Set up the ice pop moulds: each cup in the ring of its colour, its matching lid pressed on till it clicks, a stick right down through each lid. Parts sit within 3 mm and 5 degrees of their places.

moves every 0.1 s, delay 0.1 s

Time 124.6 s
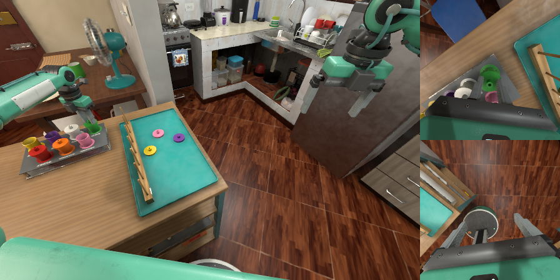C546 R578566336500600499599500486110e645530275 L366623397500600500596500473030e360562303

hold
hold
L500488498e501493502
L502476498
L511463499
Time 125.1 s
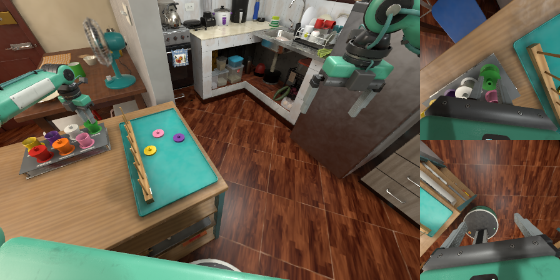C546 R578566336500600499599500486110e645530275 L366620396500600500596500473030e360561303

L524459499
L537464500
L547475500
L553485500e511495513
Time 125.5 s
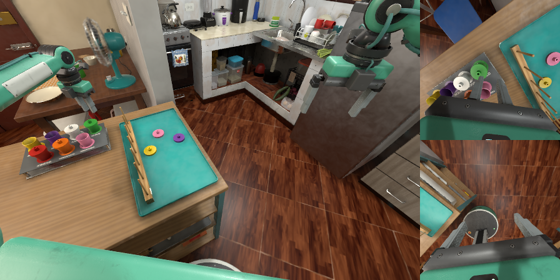C546 R578566336500600499599500486110e645530275 L380605397500600501596500473030e361556305

L554491500e512496514
L554496500e514498516
L554499499e516500518
L555501499e518499519
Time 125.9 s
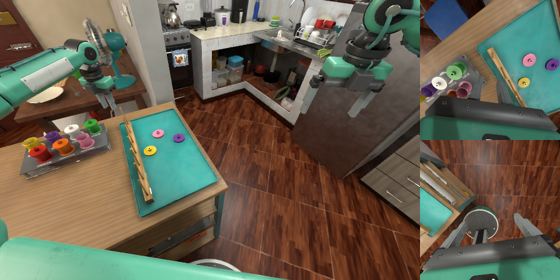C546 R578566336500600499599500486110e645530275 L402603397500600500596500473030e366555310

L555503500
L553508500
L550514500500500500500
L546524500
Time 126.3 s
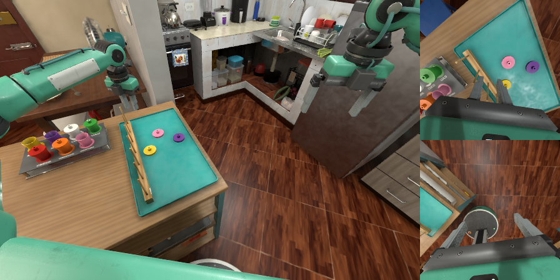C546 R578565336500600499599500486110e645529275 L422605397500600500596500473030e372555316

L539534500
L528543499e516516512
L520546499
L510540499
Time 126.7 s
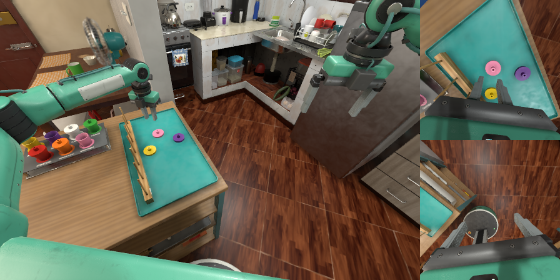C546 R578566336500600499599500486110e645530275 L438624397500600500596500473030e381563323

L504530499
L500515499
L500504499
hold
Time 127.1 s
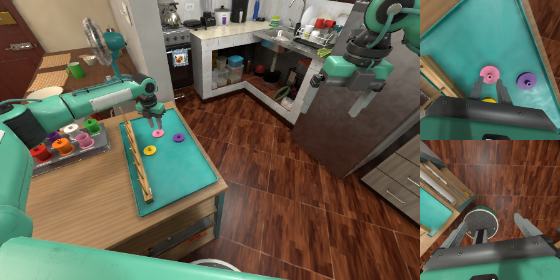C546 R578566336500600499599500486110e645530275 L439632397500600500596500473030e382567323

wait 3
L499499499
hold
L499499499
hold
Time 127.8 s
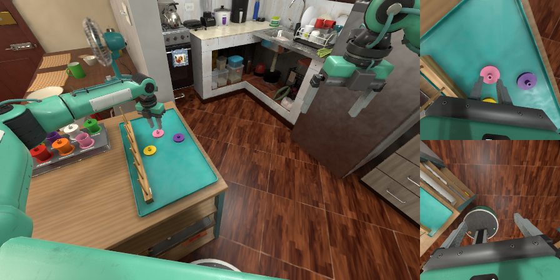C546 R578566336500600499599500486110e645530275 L439632397500600500596500473030e381567323

hold
L500508499
L500516498
L500521498
L500519499
